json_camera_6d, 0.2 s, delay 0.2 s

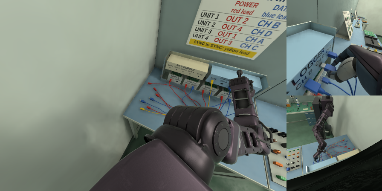R 599 -19 614, 27 10 96, 91 31 -29, 5, tips 14 27 104, 13 51 105, 6 38 54, -8 36 48, -18 35 44. Base. Head -45 55. Camera 1525, 0 -57 -82
{"arm": {"position": [0.599, -0.019, 0.614], "rotation": [0.325, -0.946, 0.006, 0.905, 0.309, -0.292], "gripper": 0.005, "thumb": [0.014, 0.027, 0.104], "index": [0.013, 0.051, 0.105], "middle": [0.006, 0.038, 0.054], "ring": [-0.008, 0.036, 0.048], "little": [-0.018, 0.035, 0.044]}, "base": [0.000, 0.000, 0.000], "head": [-0.784, 0.961]}

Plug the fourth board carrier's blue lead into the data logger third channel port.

{"arm": {"position": [0.602, -0.023, 0.617], "rotation": [0.304, -0.949, -0.088, 0.903, 0.316, -0.292], "gripper": 0.000, "thumb": [0.014, 0.031, 0.103], "index": [0.014, 0.046, 0.104], "middle": [0.006, 0.038, 0.053], "ring": [-0.008, 0.036, 0.048], "little": [-0.018, 0.035, 0.044]}, "base": [0.000, 0.000, 0.000], "head": [-0.782, 0.961]}
